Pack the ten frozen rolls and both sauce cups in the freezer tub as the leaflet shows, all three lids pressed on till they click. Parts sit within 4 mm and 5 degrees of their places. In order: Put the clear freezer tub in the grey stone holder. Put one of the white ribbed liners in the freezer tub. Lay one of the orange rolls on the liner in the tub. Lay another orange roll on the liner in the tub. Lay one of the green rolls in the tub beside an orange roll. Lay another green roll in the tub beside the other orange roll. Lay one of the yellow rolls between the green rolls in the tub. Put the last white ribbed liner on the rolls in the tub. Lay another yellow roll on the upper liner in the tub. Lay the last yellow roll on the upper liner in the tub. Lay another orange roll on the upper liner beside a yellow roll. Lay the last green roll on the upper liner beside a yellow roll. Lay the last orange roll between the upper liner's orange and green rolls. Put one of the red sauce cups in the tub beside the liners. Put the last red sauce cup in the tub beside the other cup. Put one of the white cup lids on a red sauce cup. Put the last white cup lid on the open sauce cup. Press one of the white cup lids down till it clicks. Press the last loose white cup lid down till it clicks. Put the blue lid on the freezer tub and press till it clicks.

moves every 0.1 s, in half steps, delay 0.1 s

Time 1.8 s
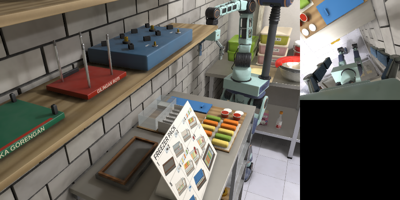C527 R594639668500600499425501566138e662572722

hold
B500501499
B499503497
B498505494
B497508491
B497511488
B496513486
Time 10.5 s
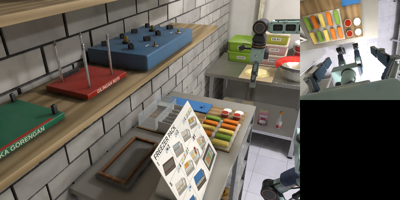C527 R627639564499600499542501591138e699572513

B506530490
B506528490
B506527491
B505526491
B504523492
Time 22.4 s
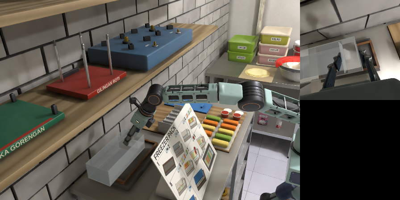C527 R472673502458588523548501587057e588609468

R548502555495502496500
R533510538497500495500
R518516522
R505518508
R501516502
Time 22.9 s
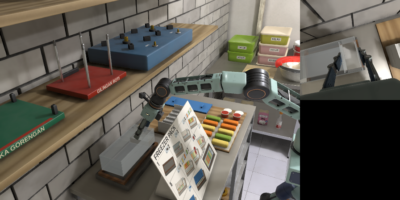C527 R482675514460590520549502587057e592601472

R497510502
R492504503
R494500501500500504500
R502502499503500508500
R503502498505500508500
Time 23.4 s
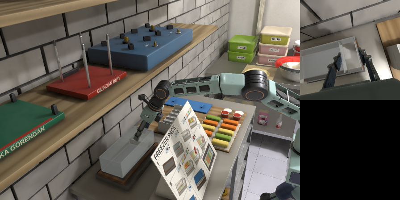C527 R482677515460589520549502587057e592602472

R504502500503500505500
R507500503
R509500506
R505500504502500499500
R502502503503500498500
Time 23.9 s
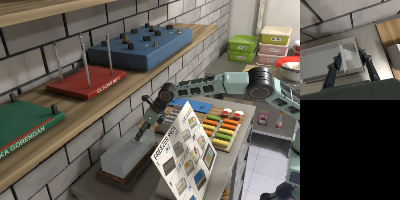C527 R483678515456587522549503587057e594598470

R501502502505500497500
R501504502
R501508502
R500512500502500499500
R500514500
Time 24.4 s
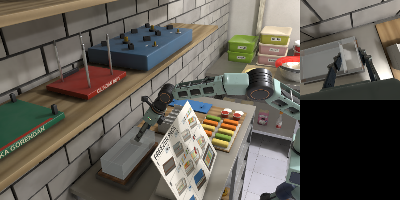C527 R483679514457587524549500587057e594599469

R501510502
hold
hold
hold
R501500502500500500515
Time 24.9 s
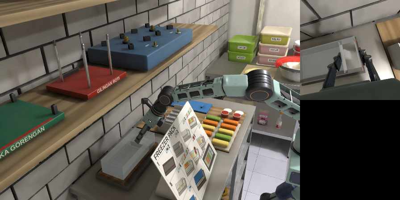C527 R483681514457587524549500587057e593600468

hold
hold
hold
hold
hold
hold
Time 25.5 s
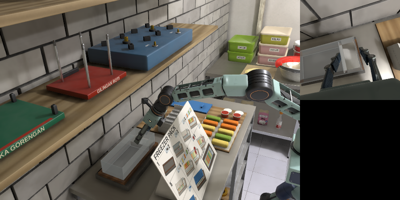C527 R483681515457587524549500587072e593600468

R499482498
R499462498
R500440500
R500434504
R506448525
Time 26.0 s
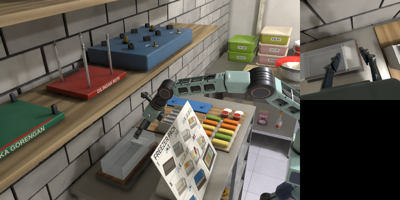C527 R483671514457587524549500587072e595598469

R511474547500500500488e499492522
R520494573e501492528
R530504585499500498500
R541508592
R547512591
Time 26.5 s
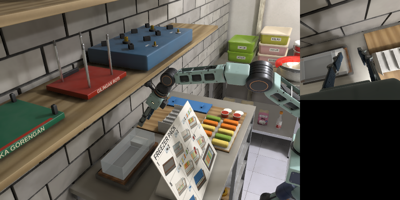C527 R488667531457587524549500587060e596595476

R554514582
R561516578500502500500
R571514571
R578510564
R583506557
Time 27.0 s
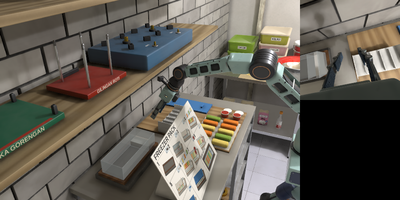C527 R505671553457587524549500587060e602587486

R583508554
R580510552e536472520
R569512546
R549516533
R529518520
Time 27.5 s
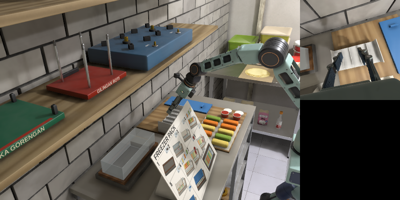C527 R525673566457587524549500587060e613579493

R511512507
R506506501
hold
hold
hold
hold
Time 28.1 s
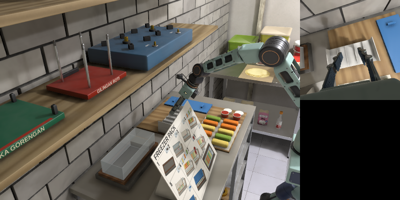C527 R528675568457587524549500587060e614578495

hold
R501500502
hold
R500500504 B500502500
R501500506 B500503500
R504500507 B500504500
R505500508 B500505500
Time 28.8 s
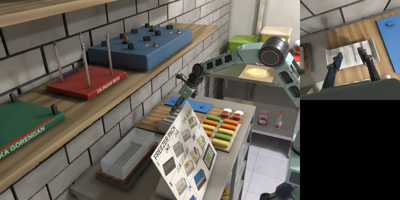C527 R527675568457587524549500587060e614578495

R506500510 B500506500
R505500511 B500507500
R506500513 B499508500
R508500514 B499509500
R510500515 B500509500
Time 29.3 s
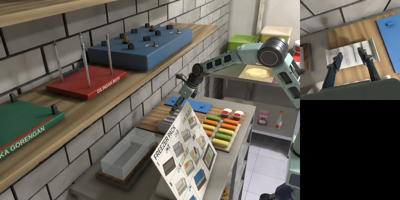C527 R527675568457587524549500587060e613578494

R509500518 B500510500
R508502521 B500511500
R511500521 B499512500
R511500521 B499512500
R512500523 B500513500
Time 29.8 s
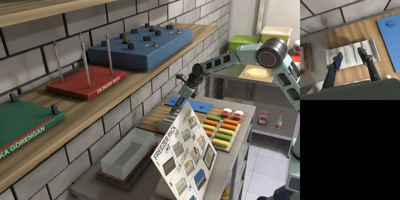C527 R527675568457587524549500587060e611578492

R513500525 B500514500
R510500524 B500515499
R513498525 B499515499
R514500526 B499515500
R515500528 B499516500
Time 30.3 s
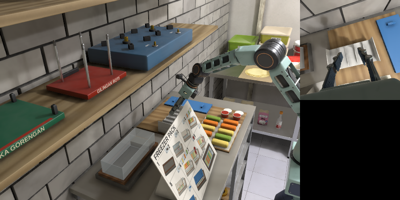C527 R527675568457587525549500587060e608579489

R515500528 B500516500
R515500528 B500517500
R514500529 B500517500
R515500528 B499517500
R516502530 B499517500
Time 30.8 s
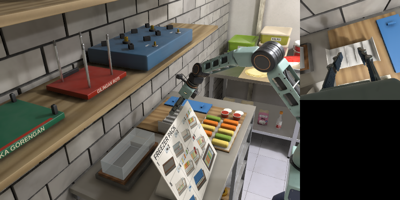C527 R527675568457587525549500587060e605580486

R516500530e497506514 B499517500
R515500531 B500517500
R514500529 B500517500
R516502530 B499517500
R516500530 B499517499
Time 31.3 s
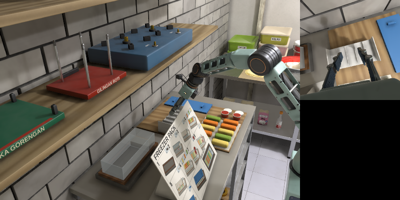C527 R527675568457587525549500587060e601581482

R515500528 B499517499
R514500529 B500516500
R515500528 B500516500
R513500525 B499516500
R514500526 B499516500
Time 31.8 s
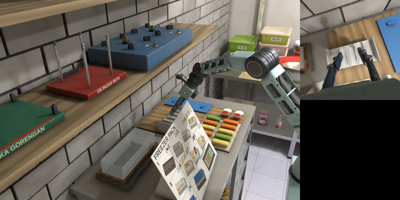C527 R527675568457587525550500587060e597583479

R513500525 B500515500
R512502526 B500514500
R510500524 B499513500
R511498521 B499513500
R513500520 B500513500
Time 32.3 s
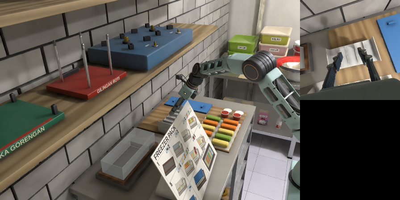C527 R527675567457587525550500587060e594585476

R510502520 B500512500
R510500520 B500511500
R510498520 B499510500
R508500516 B499509500
R509502514 B500508500
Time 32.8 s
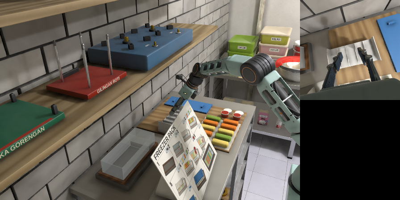C527 R527675567457587525550500587060e592587474

R507500512 B500508500
R505500511 B500507500
R504500510 B500506500
R504500510 B500504500
R504500507 B500503500
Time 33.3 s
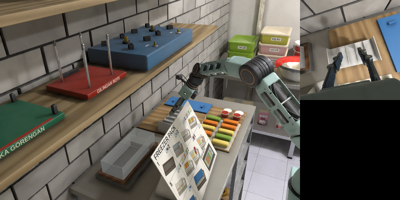C527 R527675567457587525550500587060e591588473

B500503500
R501500502
hold
hold
R501500502
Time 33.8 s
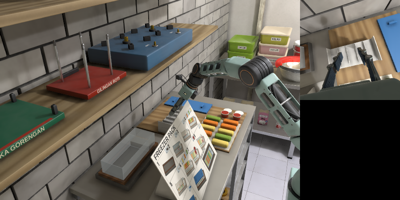C527 R527675567457587525550500587060e590589473

hold
hold
R500512504
R503522508
R502532506
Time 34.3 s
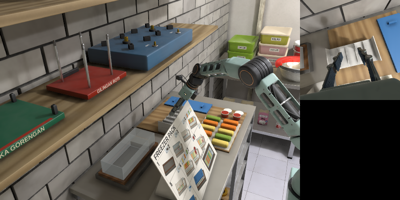C527 R527677568457587525550500587060e590589473

R501534502
R501528502
R501520502
R500512500500498500500
hold
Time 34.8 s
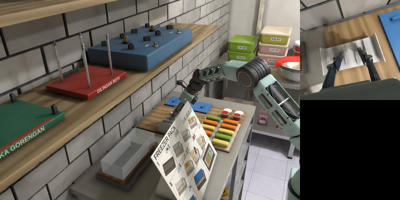C527 R527684568457587525549500587060e590592476

hold
R500500500500500500460
R500500500500500500460
R500500500500500500460
R500500500500500500460
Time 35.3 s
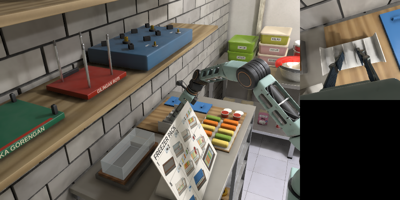C527 R527684568457587525549500587044e590592476

R500500500500500500490
R500500500500500500490
R500500500500500500490
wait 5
R499480498
R491460494
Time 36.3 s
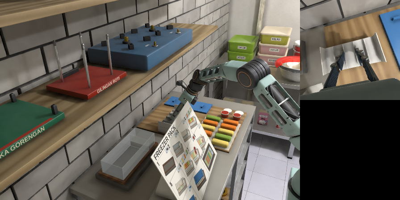C527 R527684568457587525549500587043e590592476

R467450478498500501500
R442454464497498502500
R423456454
R418460448498498504500
R414466443499498506500
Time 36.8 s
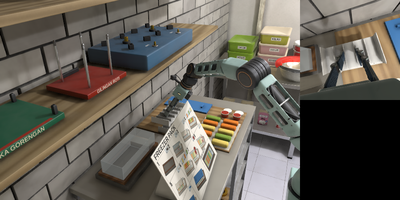C527 R516673561455587523548501588043e587590471

R415470440499498506500
R419476435499498506500
R425482429e473498458
R434484418500500504500e479490445
R445488409502500503500
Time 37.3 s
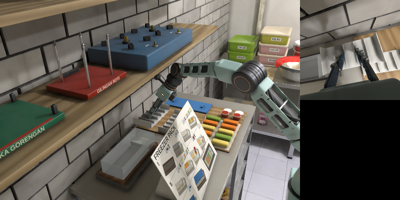C527 R494665544452585521547505588043e581589461

R456492405504500502500
R458494404504502500500
R459498401502502496500
R460500400501502494500
R465500406501502494500
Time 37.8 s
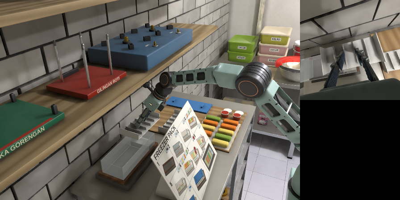C527 R481663518452584524548503588043e578584444

R470502415501502494500
R479506437498500494500
R488510463
R494508483499500498500
hold
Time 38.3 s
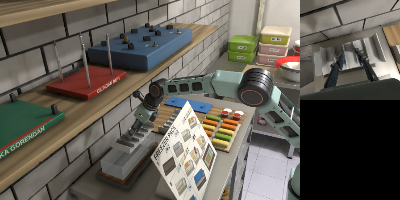C527 R474665499456586525549500587043e575585432

R499500498
hold
hold
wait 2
R492500484499500498500
R483500466498500497500
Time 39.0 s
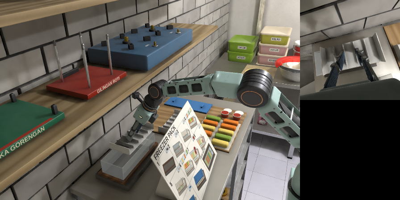C527 R474665497456587525549500587043e575585432

R473500451498500494500
R469502444499498491500
R476510454497498492500e477524479
R486516474
R494516490
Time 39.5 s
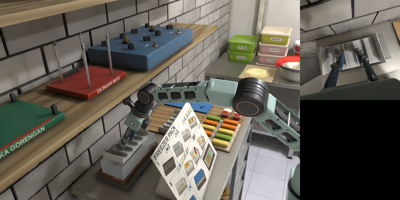C527 R468667485462590523548498588043e570590427

R499514498
R497510502
R492506503
R496504500503500505500
R502504499506500510500
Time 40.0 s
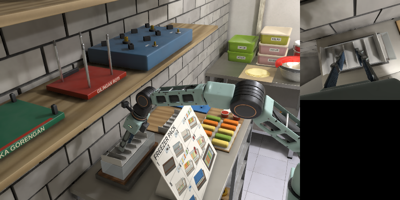C527 R466670485461589522548499588043e568592427

R503500493
R500502493500500504500
R500508496498500501500
R502510499
R501510502
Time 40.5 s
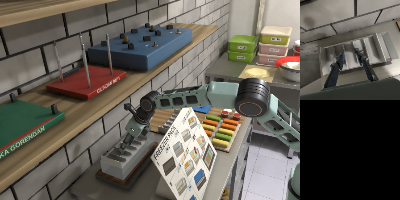C527 R467671484457587524548500588043e571589424

R501510502
R501506502
R500502500
hold
hold
R500520500
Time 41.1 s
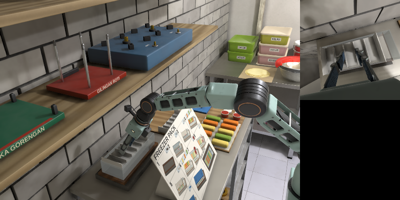C527 R467673484457587524548500588043e570590425

R501540502
R501556502
R502556499
R502544499
R500528500
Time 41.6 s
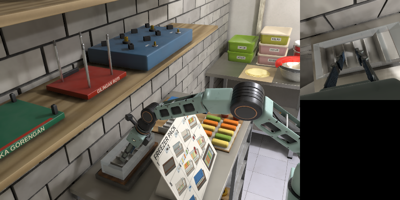C527 R467684484457587524548500588043e568592425

R500514500
hold
hold
R500500500500500500513
hold
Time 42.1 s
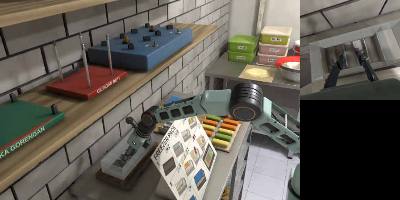C527 R467687484457587524548500588043e567594426

hold
hold
hold
hold
R500482500
R500458500
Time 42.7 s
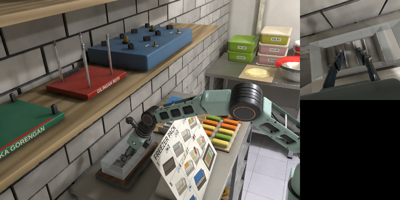C527 R467687484457587524548500588056e567594426

R500436500
R501424502
R506428513
R514442529498498501500
R526466557497496502500e517484534
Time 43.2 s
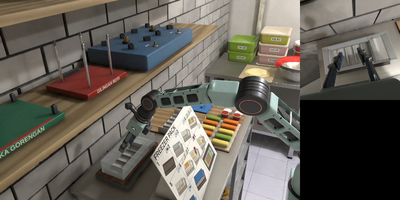C527 R468669486457587524548500588056e571589426

R537484581494496502485e516488551
R543498594492496503500e514492564
R542500596492494503500
R544502595492494503500
R544506595491494501500
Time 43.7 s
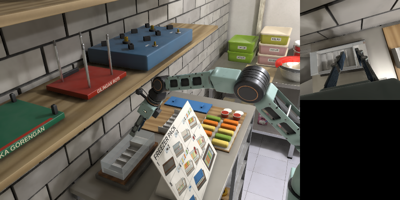C527 R478666509454587517544506590041e576586440

R544512593493494500500
R547518593493496500500
R552522586490496499500
R561526582492496498500
R574528565494498499500
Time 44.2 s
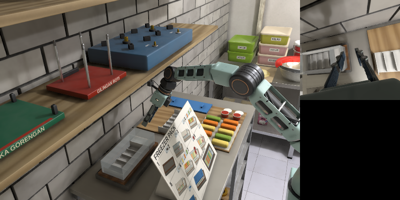C527 R491670533453588507539513591041e579591461

R586526547494500499500e529490527
R598518528497502499500e536472508
R604516515499504498500
R604514503499504498500
R603512499501506497500
